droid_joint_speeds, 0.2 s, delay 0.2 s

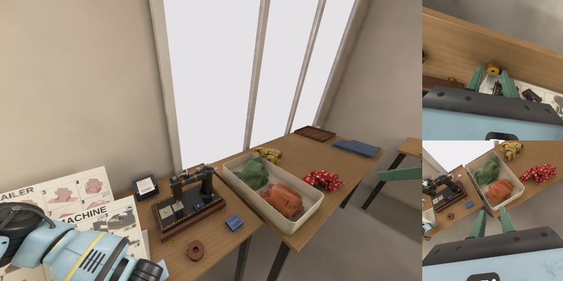R joints 132 96 -89 128 -86 78 22, 376 -409 1249, 66 17 -73, 24 -97 -1, 30. L joints 85 37 -123 124 -142 81 -39, 323 212 821, 30 23 -93, -60 80 0, 39. Torso joints 508. Base. Camera 118 2 1463, 89 2 -45, 2 -100 0

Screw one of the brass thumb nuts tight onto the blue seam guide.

[0.00, 0.00, 0.00, 0.00, 0.00, 0.00, 0.00, 0.73, 0.00, 0.00, 0.00, 0.00, 0.00, 0.00, 0.00, 0.85, 0.000, 0.000, 0.000, 0.00]
